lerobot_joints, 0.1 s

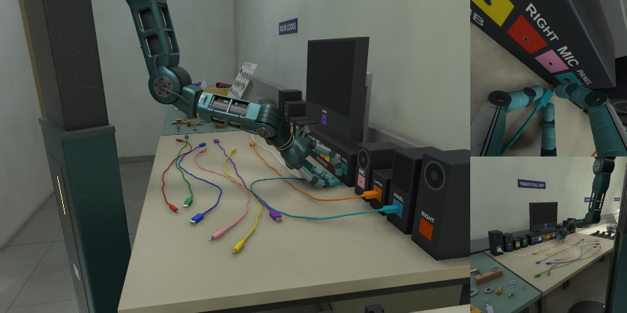R joints 52 3 75 43 -57 23, 420 -328 870, 52 -62 -59, -47 -78 41, 21, tips 0 -18 152, 17 10 153, -16 10 153. Torso joints 825. Base. Camera -306 -849 1210, 58 75 -30, 79 -62 -3
{"j1.pos": 52.2, "j2.pos": 3.5, "j3.pos": 74.5, "j4.pos": 43.2, "j5.pos": -56.8, "j6.pos": 23.1, "grip.pos": 14, "thumb_x.pos": 0.0, "thumb_y.pos": -18.1, "thumb_z.pos": 152.4, "index_x.pos": 16.8, "index_y.pos": 9.7, "index_z.pos": 152.8, "middle_x.pos": -16.5, "middle_y.pos": 9.5, "middle_z.pos": 152.8, "t1.pos": 824.9, "forward.pos": 0.0, "left.pos": 0.0, "turn_left.pos": 0.0}

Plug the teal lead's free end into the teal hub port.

{"j1.pos": 52.1, "j2.pos": 3.5, "j3.pos": 74.2, "j4.pos": 43.2, "j5.pos": -56.8, "j6.pos": 23.1, "grip.pos": 8, "thumb_x.pos": 0.0, "thumb_y.pos": -13.1, "thumb_z.pos": 152.4, "index_x.pos": 11.8, "index_y.pos": 6.7, "index_z.pos": 152.8, "middle_x.pos": -11.5, "middle_y.pos": 6.5, "middle_z.pos": 152.8, "t1.pos": 824.7, "forward.pos": 0.1, "left.pos": 0.0, "turn_left.pos": 0.0}
